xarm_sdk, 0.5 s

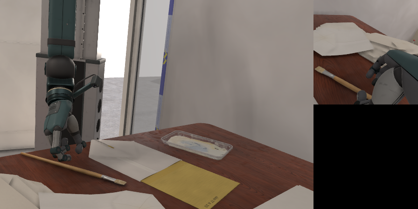R 590 245 769, 10 48 -87, 98 -21 0, 18, tips 17 24 107, 17 70 108, 6 44 74. Camera 1231 439 1072, -97 -4 -24, -7 99 11
arm.set_servo_cartesian([590.3, 245.1, 769.1, -179.8, -29.7, 77.9])
arm.set_gripper_position(161)
arm.move_thumb(16.5, 23.8, 106.7)
arm.move_index(17.1, 70.4, 107.6)
arm.move_middle(6.1, 43.5, 73.9)

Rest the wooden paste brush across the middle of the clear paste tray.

arm.set_servo_cartesian([589.8, 244.8, 755.6, -179.8, -29.7, 78.0])
arm.set_gripper_position(158)
arm.move_thumb(16.6, 24.0, 106.7)
arm.move_index(17.1, 70.5, 107.6)
arm.move_middle(6.1, 43.5, 73.8)
